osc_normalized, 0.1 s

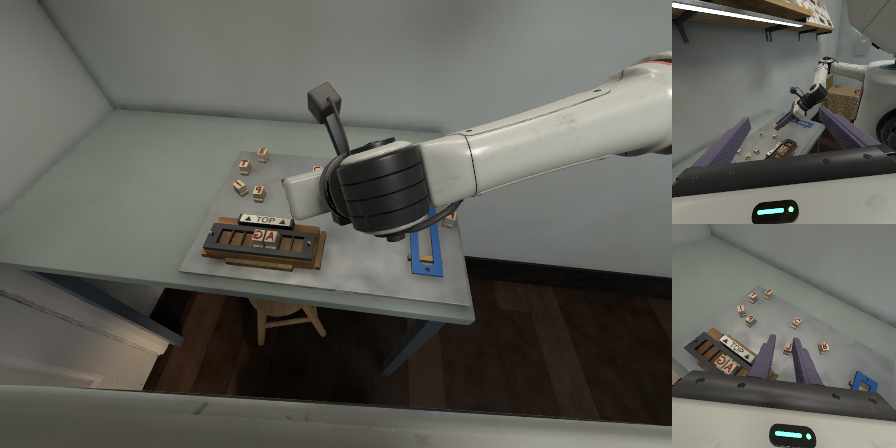R 468 53 113, 67 30 -67, 41 -91 -1, 31. L 253 290 348, 55 -81 -18, -82 -57 6, 128. Base. Camera 143 4 441, 59 3 -80, 5 -100 0

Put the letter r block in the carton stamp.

[0.035, -0.030, -0.003, -0.005, 0.000, -0.109, 0.47, 0.000, 0.000, 0.000, 0.000, 0.000, 0.000, -1.00, 0.000, 0.000, 0.000]
